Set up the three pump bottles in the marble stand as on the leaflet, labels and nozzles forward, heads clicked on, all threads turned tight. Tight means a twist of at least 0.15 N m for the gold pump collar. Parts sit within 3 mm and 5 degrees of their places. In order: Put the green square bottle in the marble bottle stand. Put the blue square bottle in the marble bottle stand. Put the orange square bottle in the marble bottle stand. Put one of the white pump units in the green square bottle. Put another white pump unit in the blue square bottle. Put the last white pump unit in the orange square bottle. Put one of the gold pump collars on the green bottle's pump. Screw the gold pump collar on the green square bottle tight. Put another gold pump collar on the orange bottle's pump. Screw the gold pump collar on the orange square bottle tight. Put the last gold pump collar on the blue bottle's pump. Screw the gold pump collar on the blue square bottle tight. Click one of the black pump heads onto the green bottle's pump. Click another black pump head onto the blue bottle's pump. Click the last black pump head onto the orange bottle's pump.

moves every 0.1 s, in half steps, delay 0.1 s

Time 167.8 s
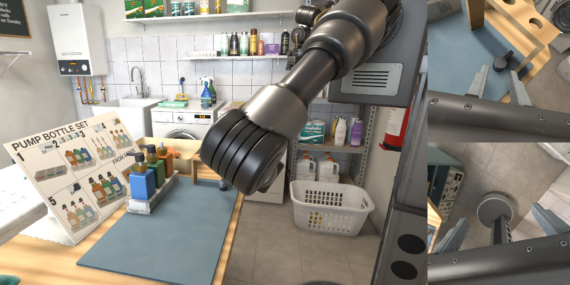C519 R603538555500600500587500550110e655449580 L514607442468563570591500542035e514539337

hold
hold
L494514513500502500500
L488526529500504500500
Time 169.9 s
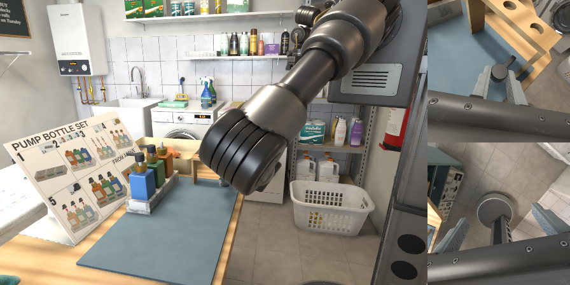C519 R603538555500600500587500550110e655449580 L512604442468563571591500541027e513537336

L415436530500496500500
L410438534498496500500e453444522
L410438534498496500500e454446526
L412436536500496500500e458452528
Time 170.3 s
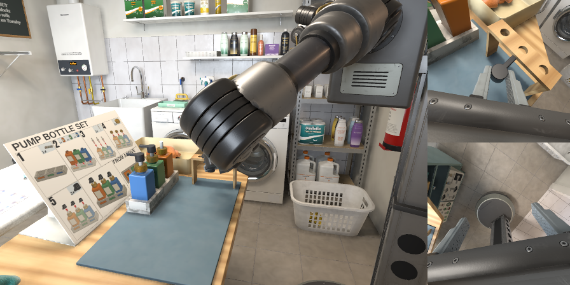C519 R603539555501600500587500550110e655449580 L498591445465563569590501544027e506526336

L414440534500496500500e464458529
L412436534500496500500
L413436532498496500500
L413438530498496502500
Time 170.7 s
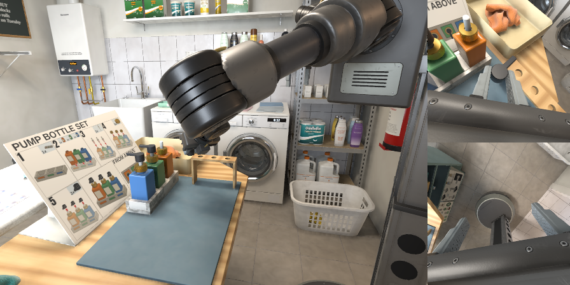C519 R603538555500600500587500550110e655449580 L481579452464563569589501546027e499517342

L415440532498496502500
L417444531500494500500
L432462527
L449482519
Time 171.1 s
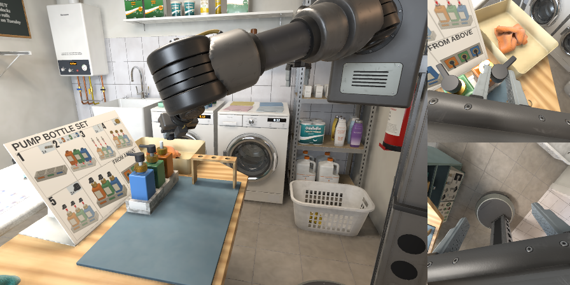C519 R603538555500600500587500550110e655449580 L464567459461563567587502549027e493512349

L475498509
L490498503500498502500
hold
hold
